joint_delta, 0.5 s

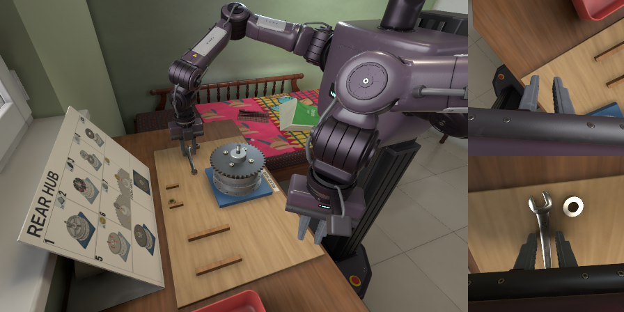R joints 106 37 -124 86 -66 14 49, 539 -242 31, -1 0 -100, -100 2 1, 25. L joints 145 55 -138 123 -74 24 22, 402 267 168, 0 0 -100, 80 -60 0, 19. Torso joints 665. Base. Camera 633 459 552, -28 -74 -61, -94 34 2

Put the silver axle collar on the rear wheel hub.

R584555465576480519134515 L503499501499498503499500 T498 B500500500
